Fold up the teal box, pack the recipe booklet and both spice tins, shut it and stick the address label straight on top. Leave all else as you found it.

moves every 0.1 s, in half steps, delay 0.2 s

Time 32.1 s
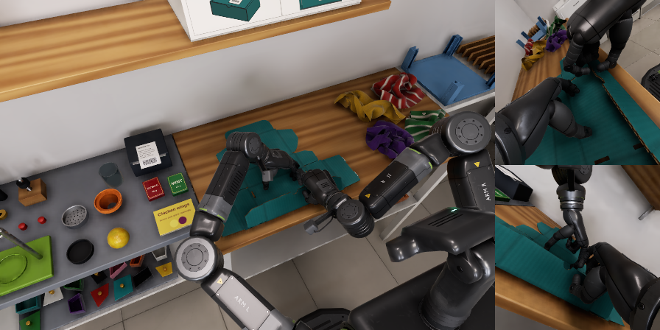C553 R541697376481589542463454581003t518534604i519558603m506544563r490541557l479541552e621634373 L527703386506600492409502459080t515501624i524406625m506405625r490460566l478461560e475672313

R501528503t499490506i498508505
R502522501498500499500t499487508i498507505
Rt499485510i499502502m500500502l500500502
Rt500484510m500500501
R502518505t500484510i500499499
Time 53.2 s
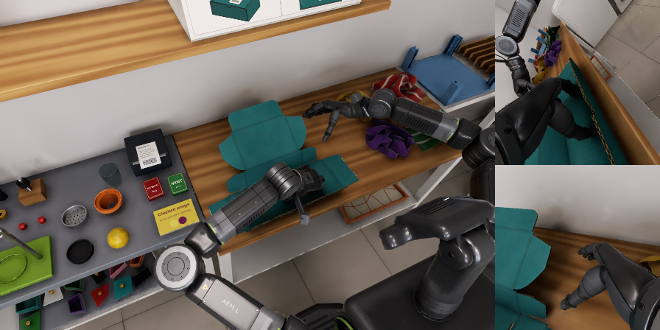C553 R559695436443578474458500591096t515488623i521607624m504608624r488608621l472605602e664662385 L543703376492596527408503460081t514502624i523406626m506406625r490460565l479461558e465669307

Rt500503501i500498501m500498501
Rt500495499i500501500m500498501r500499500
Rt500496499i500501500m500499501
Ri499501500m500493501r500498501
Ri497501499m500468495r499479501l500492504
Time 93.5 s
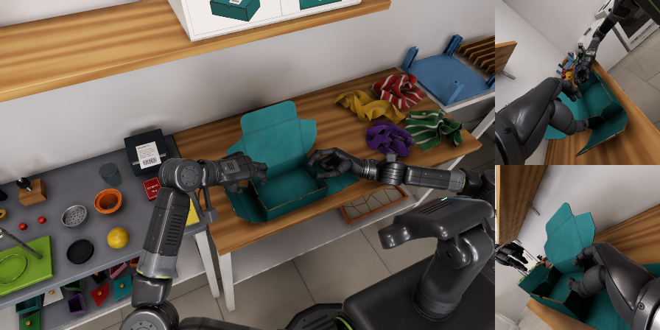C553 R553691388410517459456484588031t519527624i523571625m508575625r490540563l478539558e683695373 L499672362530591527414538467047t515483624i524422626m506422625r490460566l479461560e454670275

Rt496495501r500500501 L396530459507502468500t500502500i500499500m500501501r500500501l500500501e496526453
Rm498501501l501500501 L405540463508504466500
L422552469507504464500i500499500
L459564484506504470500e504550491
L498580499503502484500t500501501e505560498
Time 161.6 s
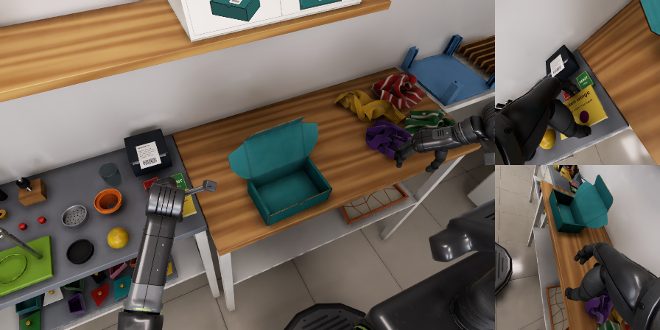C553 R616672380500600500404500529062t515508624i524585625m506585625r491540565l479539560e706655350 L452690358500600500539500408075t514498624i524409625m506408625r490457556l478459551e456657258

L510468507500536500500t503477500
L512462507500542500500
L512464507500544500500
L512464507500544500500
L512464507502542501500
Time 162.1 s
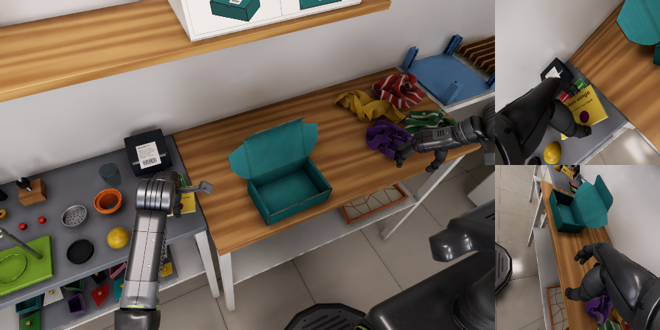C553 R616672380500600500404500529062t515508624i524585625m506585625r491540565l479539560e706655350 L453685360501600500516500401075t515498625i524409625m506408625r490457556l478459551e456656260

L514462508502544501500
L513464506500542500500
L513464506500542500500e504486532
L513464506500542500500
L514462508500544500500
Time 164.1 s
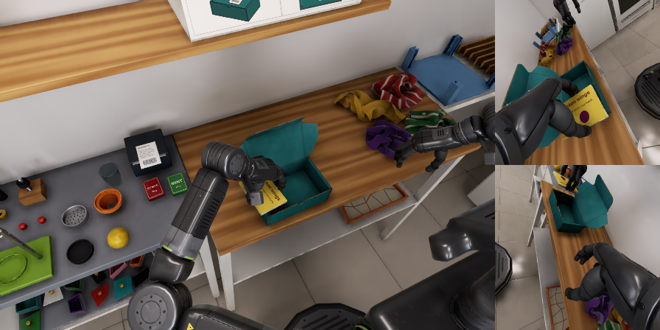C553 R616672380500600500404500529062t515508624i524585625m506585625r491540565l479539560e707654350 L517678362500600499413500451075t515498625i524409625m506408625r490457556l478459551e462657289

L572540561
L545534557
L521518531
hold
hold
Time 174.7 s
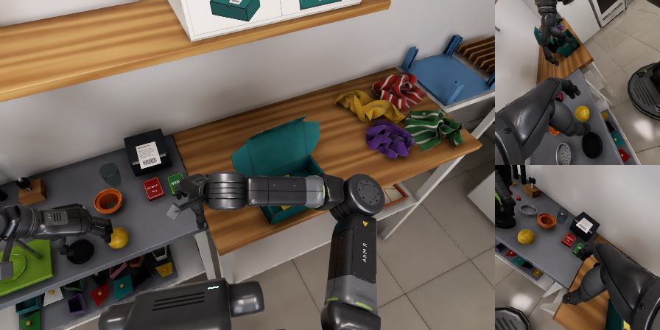C553 R463675352484598491448499585086t515496624i524597625m506597625r491540565l479539560e559653341 L409673323501600500410501456066t515493625i524413625m506413625r490460566l478461560e349655254

R462502605499514506500e452498508
R463508599499514506500
R467520590499512506500
R477544565499508504500
R489566539
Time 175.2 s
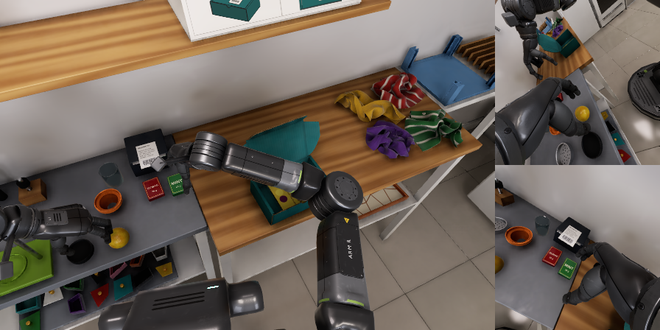C553 R453677377479597490457500590086t515496624i524597625m506597625r491540565l479539560e547654343 L409673323501600500410501456066t515493625i524413625m506413625r490460566l478461560e349655254

R497582518
R498580510
R499552506
R500518502
R502500498
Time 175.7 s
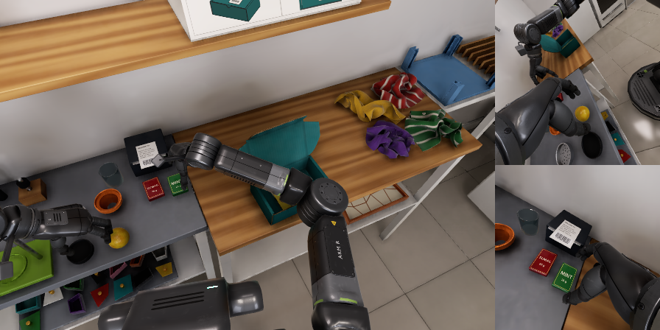C553 R450694385478597490459500591086t515496624i524597625m506597625r491540565l479539560e545664342 L409673323501600500410501456066t515493625i524413625m506413625r490460566l478461560e349655254

hold
hold
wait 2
R504496499
hold
hold
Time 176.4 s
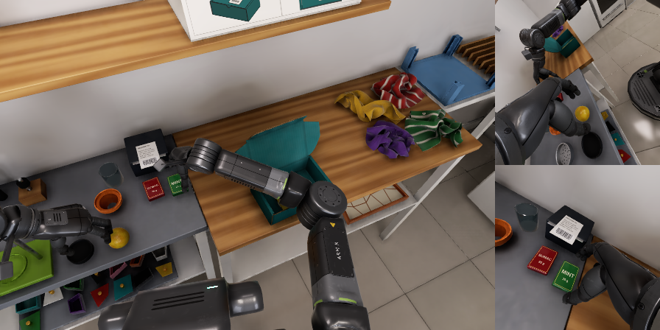C553 R450695385478597490459500591086t515496624i524597625m506597625r491540565l479539560e545664342 L409673323501600500410501456066t515493625i524413625m506413625r490460566l478461560e349655254

R502496498
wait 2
R500516500500502500500e498502500
R498536500500504500500e496512497
R498546500e496520497
R500542498
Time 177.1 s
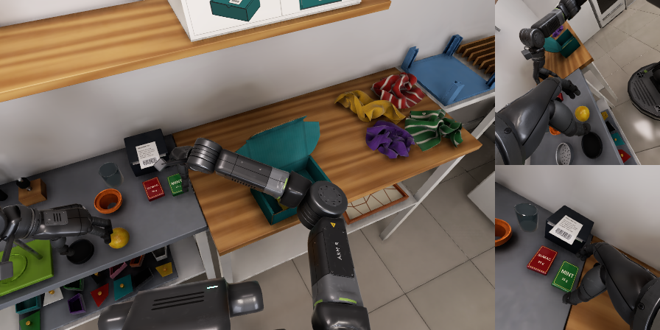C553 R450697386478597490459500591086t515496624i524597625m506597625r491540565l479539560e545665342 L409673323501600500410501456066t515493625i524413625m506413625r490460566l478461560e349655254

R502526498
hold
hold
Rm500501500
hold
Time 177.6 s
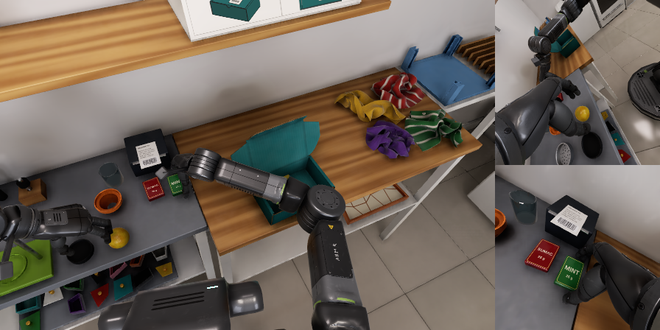C553 R450704386478597491460500592086t515496624i524597625m507597625r491540565l479539560e545668342 L409673322501600500410501456066t515493625i524413625m506413625r490460566l478461560e349655254

Rt500505500i500495500m500495500
hold
Rt500505500i500495500m500494500
Rt500505500i500495500m499494501
Rt500505500i500495500m499494501
Rt500505500i500495500
Rt500505500i500495500m500495500
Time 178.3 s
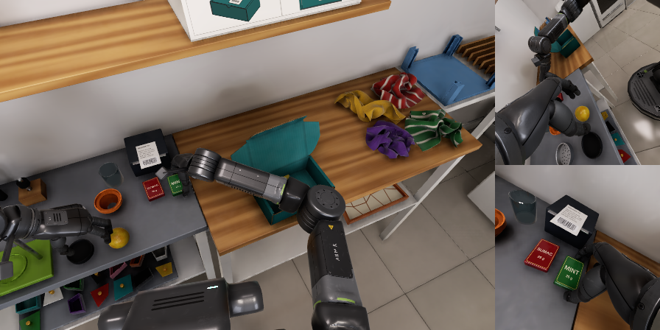C553 R450704386478597491460499592073t515503624i524590625m507592625r491540565l479539560e545668342 L409673323501600500410501456066t515493625i524413625m506413625r490460566l478461560e349655254

Rt501500500i500499500m500495500
Rt500499500m500495500
Rm500495500
Rm500495500
Rm499495500
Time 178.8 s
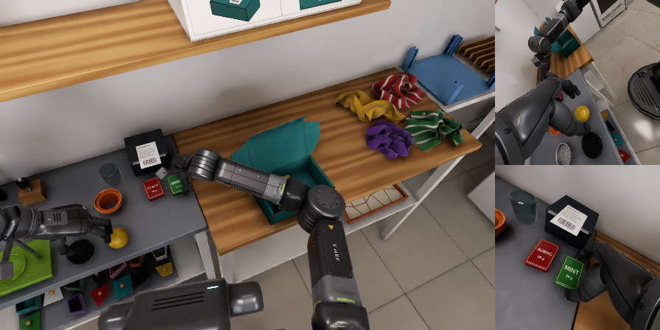C553 R450704386478597491460499592069t515504624i524588625m507588625r491540565l479539560e545668342 L409673323501600500410501456066t515493625i524413625m506413625r490460566l478461560e349655254

Rt500506500i500497500m499498500
Rt501515500i499493500m499495500r499501498l500501498
Rt501523499i499490500m500491499r500500497l501500497
Rt501523499i499489500m500489499l501500497
Rt501523498i499487499m500488498r500500497l501500497
Rr500500497
Rl500500498
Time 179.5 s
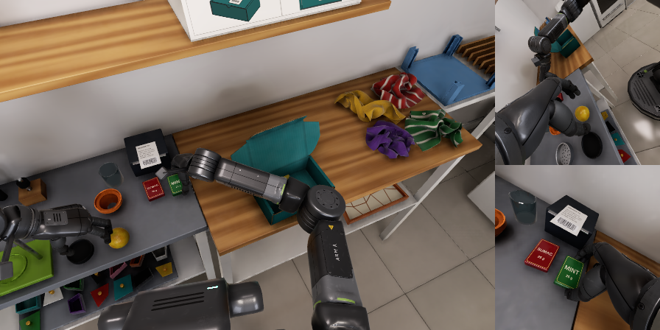C553 R450704386478597491460499592065t515507625i524586625m507587625r491540562l479539556e545668342 L409673323501600500410501456066t515493625i524413625m506413625r490460566l478461560e349655254

Rr500500497l500500498
hold
R503498496r500501497l500501498
R503488496
R503474496
R503456494i499488500r499501499l500501499
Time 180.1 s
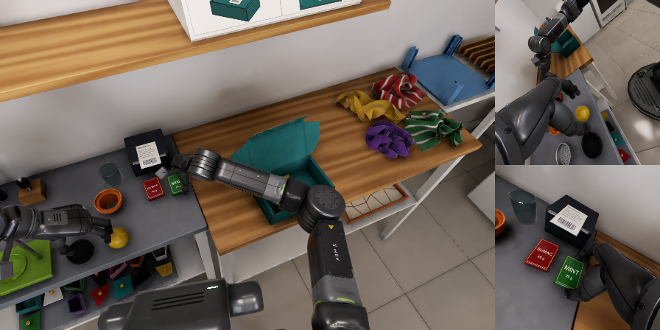C553 R450703386478597490460500592065t515507625i524586625m507586625r491541557l479540553e545668342 L409673323501600500410501456066t515493625i524413625m506413625r490460566l478461560e349655254

R506444489
R509438481
R512442478r500502499l500501499
R509462481
hold
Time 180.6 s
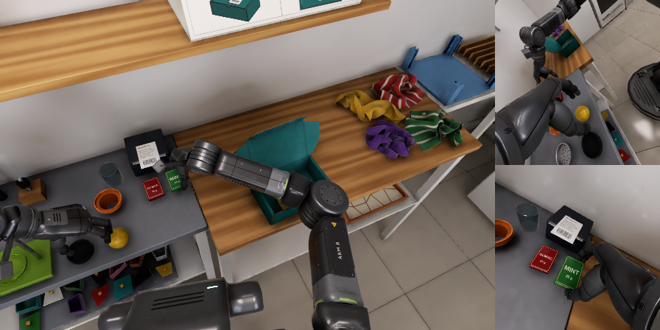C553 R451691383478597491460500592065t515507625i524586626m507586625r490542556l478541552e546662342 L409673323501600500410501456066t515493625i524413625m506413625r490460566l478461560e349655254

hold
R502498500
hold
R502474498t502532495i499483498m499484497
R502434498t502534494i499482498m499483497e493460503
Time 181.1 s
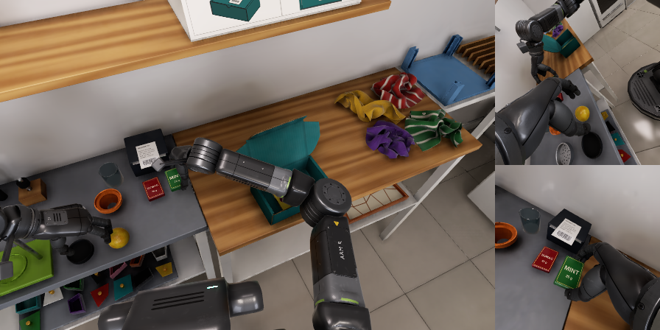C553 R451690382478597490460500592065t515507625i524586626m507586625r490543556l478542551e547661342 L409673323501600500410501456066t515493625i524413625m506413625r490460566l478461560e349655254

R509414485500496500500e500450502
R517428458500486500500t502534494
R530458430500480500500
R537478411500480500500
R543488402500482500500
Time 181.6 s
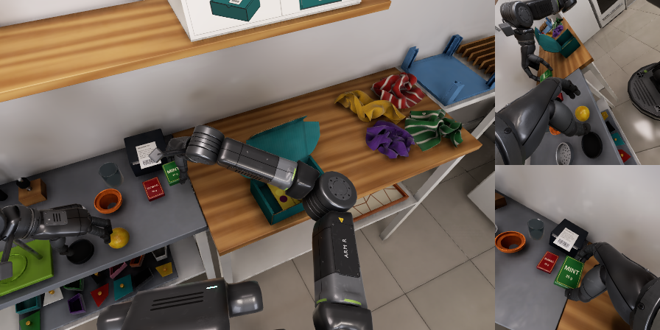C553 R454676375479597489454500589064t515507624i524586625m506586625r490543556l478542551e550654342 L409673322501600500410501456066t515493625i524413625m506413625r490460566l478461560e349654254

R544492396498484500500e557502489
R546494394498484500500e553500488
R546494396498482500500e553498486
R553494415498476500500e553506485
R563490448498472500500e564508478
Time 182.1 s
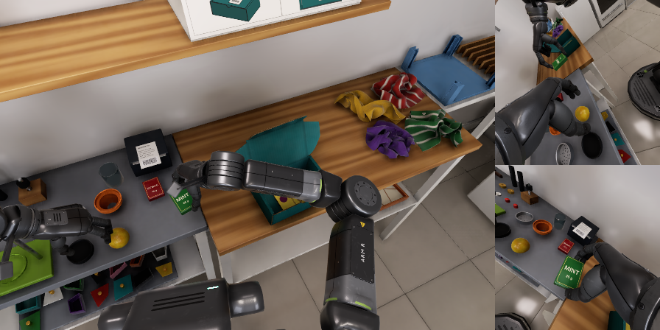C553 R464674351480597486442500581064t514507624i524586625m506586625r490543556l478542551e563655340 L409673322501600500410501456066t515493625i524413625m506413625r490460566l478461560e349655254

R579488487498470500500 L513498520504500503500
R592486517500474500500 L528496561509500506500
R602490535500480500500 L543498594515500509500
R607494542498486500500 L549500607519500509500
R605494542498488500500 L549502607521498510500
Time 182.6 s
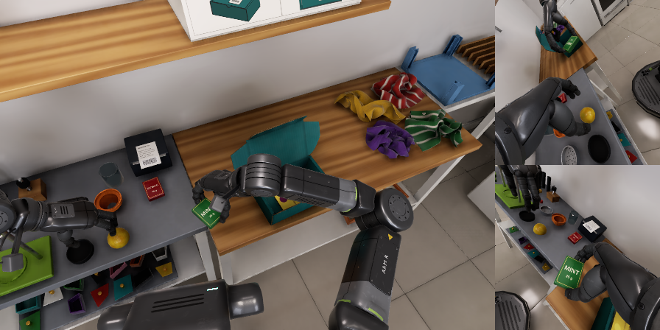C553 R484672347484597483426500567064t514507624i524586625m506586625r490543556l478542551e581658332 L413673333498600505410500456066t515493625i524413625m506413625r490460566l478461560e352656265

R603492539500488500500 L547502605522498512500e537498585
R603492539500488500500 L545504605526498512500e540496578
R605494542500490500500 L547506605530500515500e541498572
R602496543500492500500 L544512599532500515500
R602496545500492500500 L542522590532498515500
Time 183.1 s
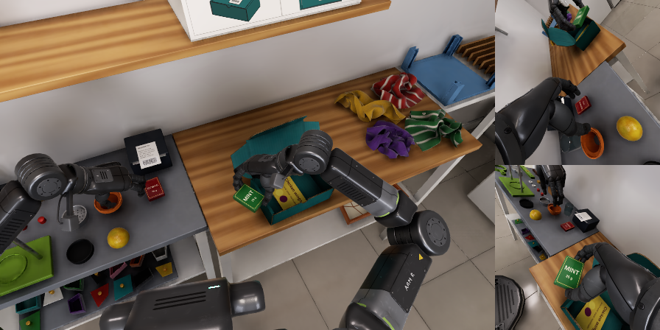C553 R509670358485597480420500559064t514507624i524586625m506586625r490543556l478542551e597660320 L424674360488596523411500455066t515493625i524413625m506413625r490460566l478461560e361656286

R600494545500490500500 L531538572526498512500
R598496545500490498500 L521562546
R598496545500492498500e512492486 L510580526
R596496546500492498500 L504588515
R577494537 L501570508
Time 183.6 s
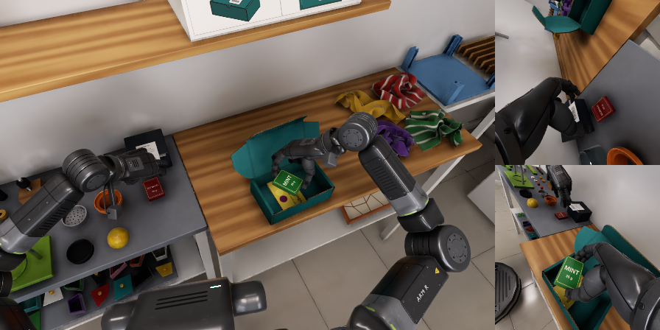C553 R534670370487597479415500553064t514507624i524586625m506586625r490543556l478542551e603660314 L431685376480590538411499455066t515493625i524413625m506413625r490460566l478461560e367661294

R539498519500496500500 L500538502
hold
R498496498 L499498496
hold
hold
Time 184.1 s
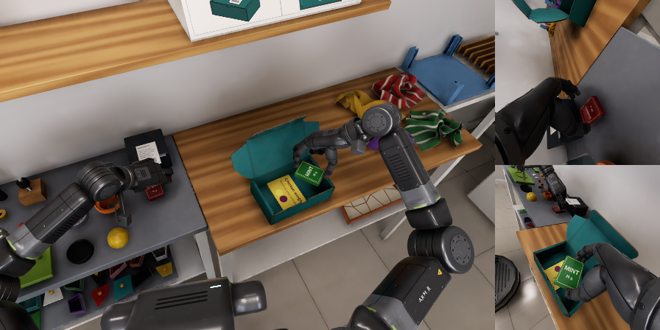C553 R544670375487597479414500551064t514507624i524586625m506586625r490543556l478542551e603659314 L432695378480590539411500455066t515493625i524413625m506413625r490460566l478461560e368666294

R498498498
R496498497
R494498497
hold
hold
R498498498
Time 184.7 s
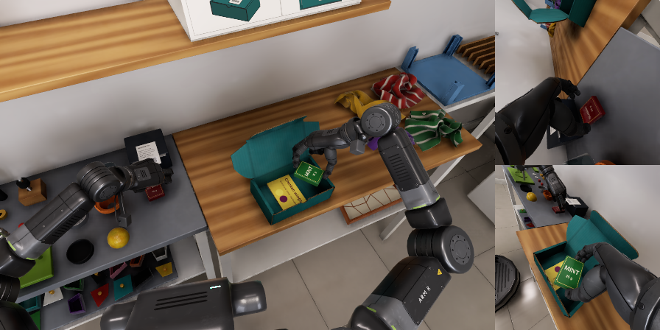C553 R544670375487597479414500551064t514507624i524586625m506586625r490543556l478542551e603659314 L432695377480590539411500455066t515493625i524413625m506413625r490460566l478461560e368666294

hold
L498500498
L496516499502502500500
L496534501502504500500
L496542501500504500500
L498540500
L498524498
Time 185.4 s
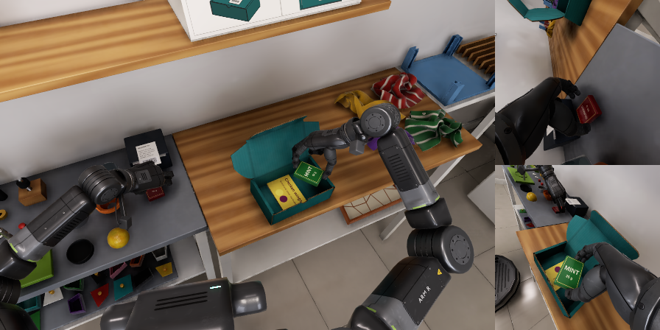C553 R543670375487597479414500551064t514507624i524586625m506586625r490543556l478542551e603659314 L431700378480590539410500456066t515493625i524413625m506413625r490460566l478461560e368668293

hold
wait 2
Lt500498500i501503500m500503500
Lt500496500i501505500m500505500
Lm500505500
L498500498500500500500t500496500i500505500m500505500
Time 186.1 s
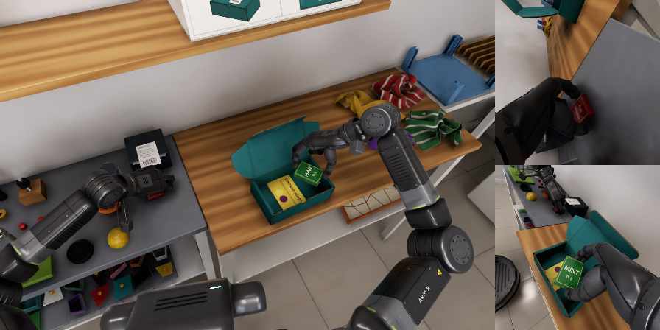C553 R544670375487597479414500551064t514507624i524586625m506586625r490543556l478542551e603659314 L431703378481590539410500457064t515493625i523413625m506414625r490460566l478461560e368670292

Lt500496500i500505500m500505500
Li500505500m500505500
Lt499496500i500505500m500505500
Lt499496500i500505500m500505500
Li501505500m500505500
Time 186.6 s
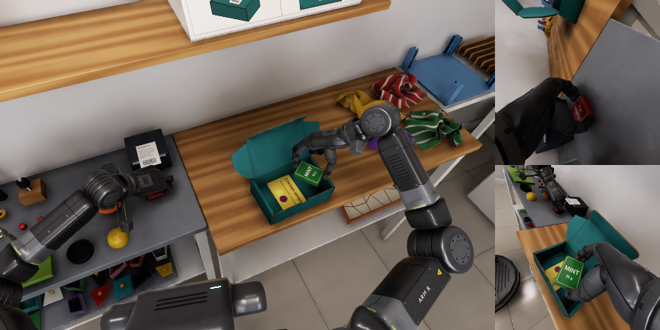C553 R544670375487597479414500551064t514507624i524586625m506586625r490543556l478542551e603659314 L431703378481590540410500457052t516487625i523418625m506422625r490460566l478461560e367670292

Rt503534494i498482498 Lt500501500i501505500m500499500
Li501505500m500499500
Li500505500
Li500505500
Li500505500
Lt500494499i500502500m500503499
